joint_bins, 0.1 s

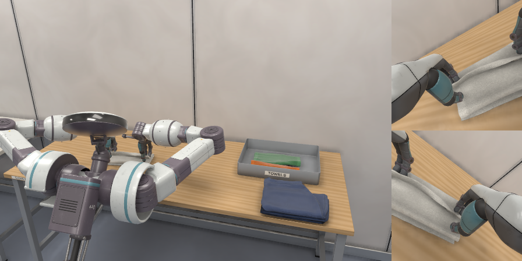R joints 134 25 -97 108 57 -75 82, 764 88 843, 1 3 -100, 99 12 1, 35, tips 21 31 153, 30 86 154, 6 86 154. L joints -28 114 60 117 61 -58 69, 756 313 844, 3 -6 -100, -99 -12 -2, 36, tips 22 -31 153, 30 -88 154, 6 -87 154. Torso joints 252. Base. Camera -904 -743 1799, 88 27 -40, 28 -96 -2

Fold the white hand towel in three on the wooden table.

127 128 128 128 127 128 128 79 128 128 128 128 128 128 128 128 128 127 128 128 128 127 128 129 72 128 126 127 128 128 128 128 128 128 128 128 128 128
